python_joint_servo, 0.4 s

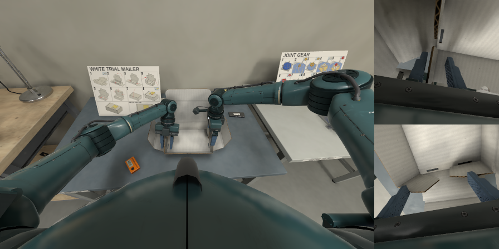R joints 87 23 -117 80 99 -66 -35, 477 -122 85, -11 0 -99, 99 -1 -11, 110. L joints 56 11 -73 56 73 -105 38, 432 105 42, -50 9 -86, -10 -99 -5, 34. Torso joints 478. Base. Head 0 50. Camera 104 0 602, 65 0 -76, 0 -100 0
right.servo_j([1.525, 0.403, -2.041, 1.401, 1.721, -1.147, -0.609])
right.gripper.move(0.110)
left.servo_j([0.983, 0.195, -1.268, 0.971, 1.281, -1.834, 0.664])
left.gripper.move(0.034)
torso.move(0.478)
base.move(0.000, 0.000, 0.000)
head.move(0.000, 0.872)

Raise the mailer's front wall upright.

right.servo_j([1.502, 0.384, -2.048, 1.360, 1.702, -1.125, -0.616])
right.gripper.move(0.087)
left.servo_j([1.051, 0.206, -1.254, 0.969, 1.339, -1.873, 0.686])
left.gripper.move(0.060)
torso.move(0.476)
